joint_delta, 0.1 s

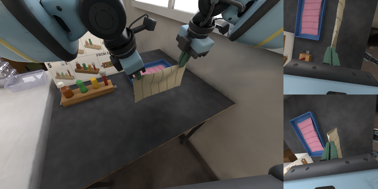R joints 139 40 -82 95 -88 96 -52, 587 -206 186, 23 3 -97, -93 -30 -22, 2. L joints 142 19 -84 102 90 -79 11, 524 -23 186, 31 -28 -91, -92 -31 -22, 2. Torso joints 251. Base. Camera 239 -8 400, 67 -7 -74, -10 -100 0

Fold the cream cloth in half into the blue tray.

R489487498451435441459499 L500475479442433514461498 T499 B500500500
